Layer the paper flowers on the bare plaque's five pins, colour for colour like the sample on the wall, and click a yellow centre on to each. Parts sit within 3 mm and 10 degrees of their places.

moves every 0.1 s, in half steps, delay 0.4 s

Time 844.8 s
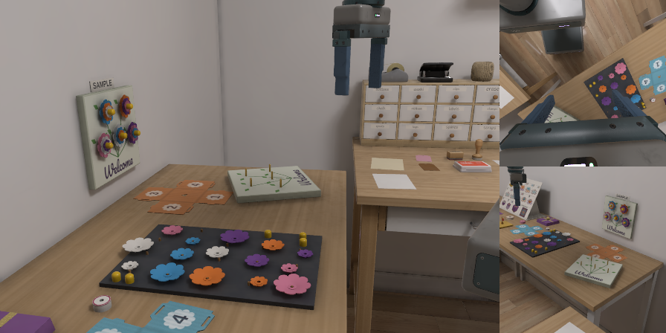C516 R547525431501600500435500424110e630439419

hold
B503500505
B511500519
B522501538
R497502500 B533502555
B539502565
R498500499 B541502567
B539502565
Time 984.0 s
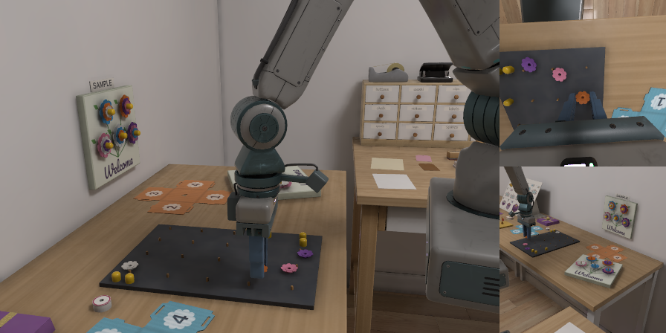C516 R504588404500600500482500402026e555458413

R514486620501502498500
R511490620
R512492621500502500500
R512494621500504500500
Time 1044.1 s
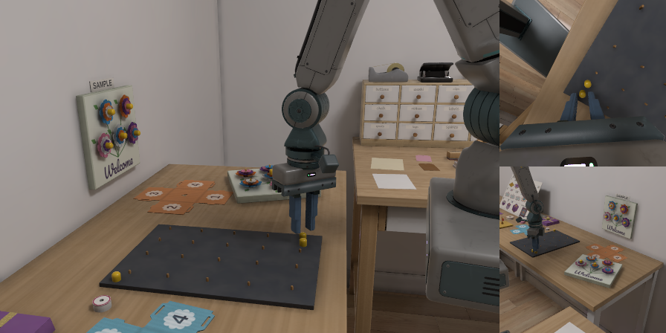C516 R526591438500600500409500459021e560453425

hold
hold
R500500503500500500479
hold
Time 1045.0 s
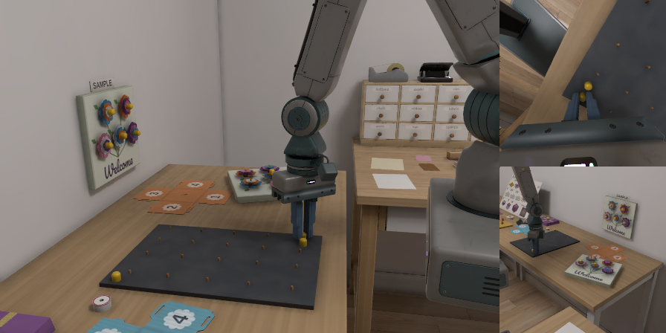C516 R526594438500600500408500460013e558454426

R500472503
R500462516500496500500
R497460537500494500500
R493464567500492500500
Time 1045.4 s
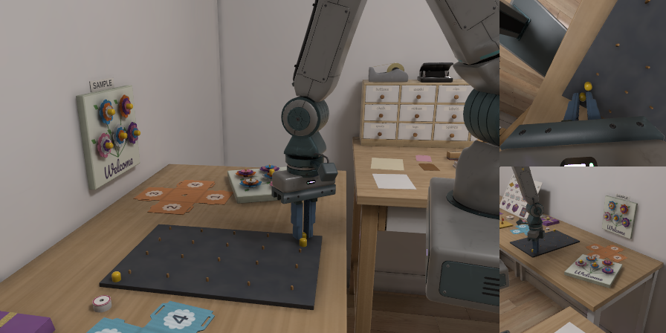C516 R526593438500600500408500460013e559454426

R490470592500490500500
R490478607500490500500
R489484612501490498500
R489488612501492498500
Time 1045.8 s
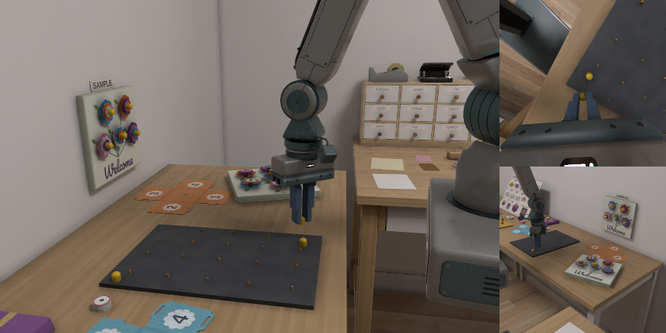C516 R525585445500600500410500456013e565450428

R488492613500492500500
R489492614502492501500
R490494613502492501500
R489496612503492500500
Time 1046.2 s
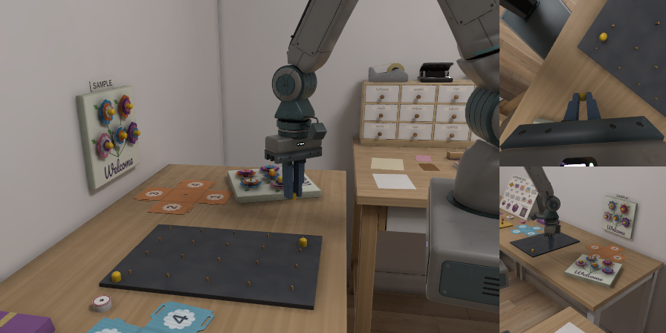C516 R522582467500600500413500450013e564451439

R489498612501492498500
R489500612500492500500e477532554
R487500610500492500500
R487502610502492501500
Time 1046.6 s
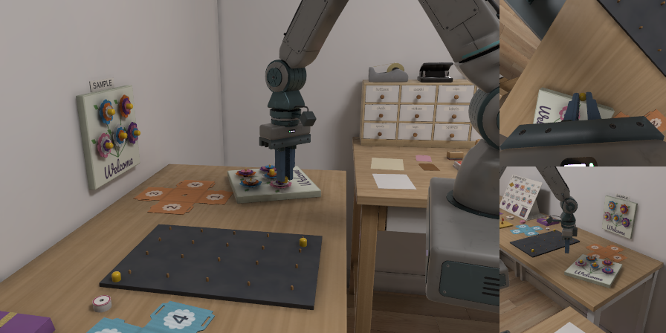C516 R520580490500600500416500446013e561455450

R489504612502492501500
R490508610500492500500
R490510604500492500500
R491514584
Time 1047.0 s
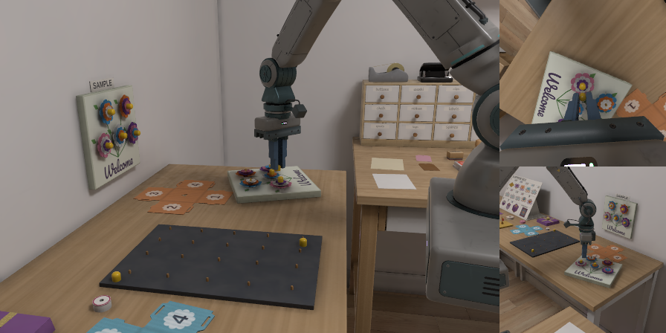C516 R517580513500600500420500441013e557462462

R494514563502496501500
R496512536
R497510516
hold
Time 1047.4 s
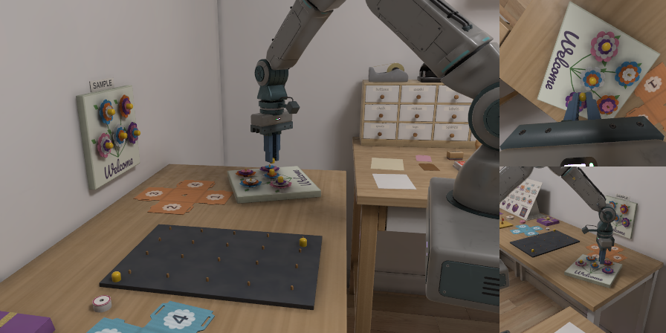C516 R515583534500600499423500437013e555471475

hold
hold
hold
hold
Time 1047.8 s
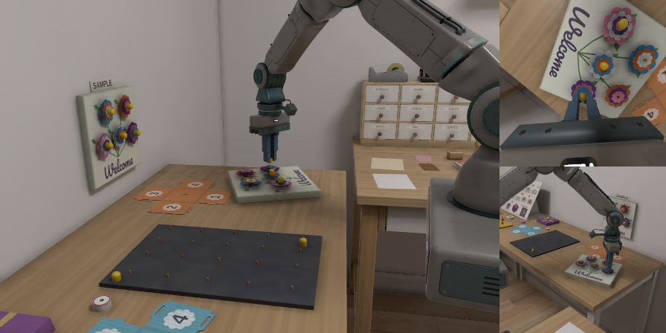C516 R514585538500600500423500436013e554475478

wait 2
R500502500
R498504499
R498504499
R498504499
R500506500
R500506500
R500506500
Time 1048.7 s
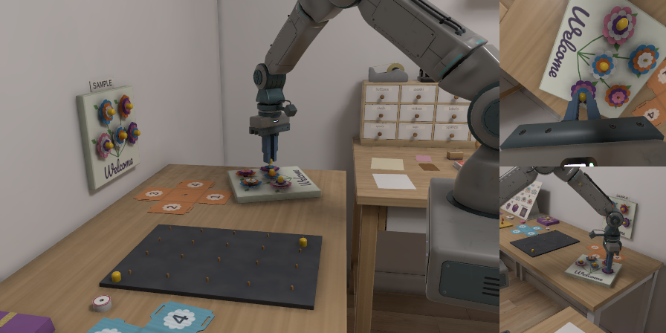C516 R514585538500600500423500436013e553475478

R500504500
R500504500
hold
hold
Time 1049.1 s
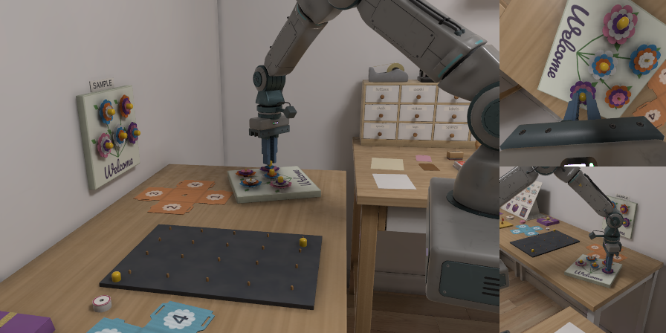C516 R514586538500600500423500436013e553476478

hold
R500506500
R500510500
R500516500
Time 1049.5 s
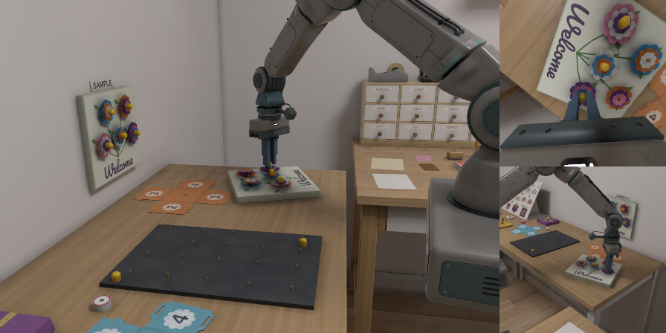C516 R514587538500600500423500436013e553476479

R500518500
R500518500
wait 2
R500510500
R500504500
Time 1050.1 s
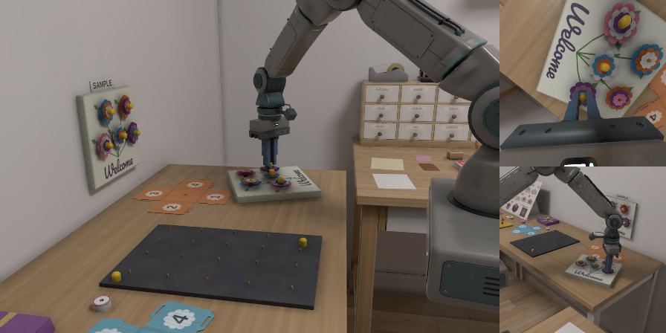C516 R514587538499600500423500436013e553476479

R500500500
R500496500
hold
hold
R500498500
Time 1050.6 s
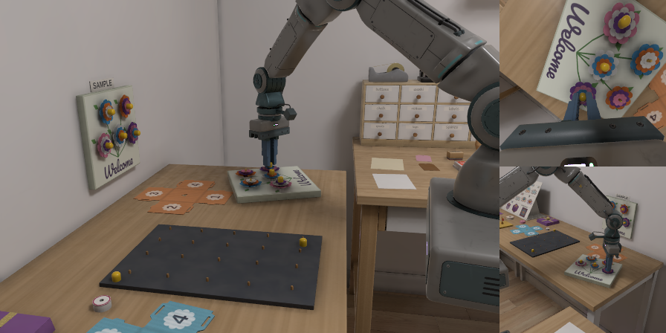C516 R514587538500600500423500436013e553476479

R500498500500500500510
R500498500500500500508
hold
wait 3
R500488500
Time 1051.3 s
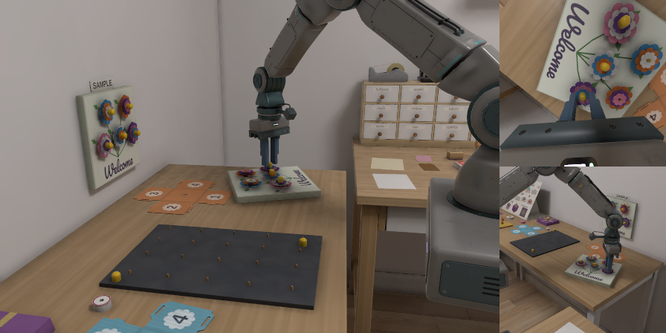C516 R514587538500600500423500436021e553476479

R500478497
R503472479
R505478454
R507482424
R508488401
R511490386
